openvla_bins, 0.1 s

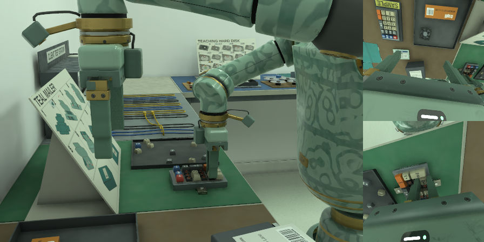R 76 124 920, 0 96 27, 14 27 -95, 18. L -96 17 502, 0 96 27, -3 -27 96, 110. Base. Camera 408, 0 -96 -27

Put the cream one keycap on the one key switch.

128 128 128 128 128 128 76 128 128 128 128 128 128 255 128 128 128
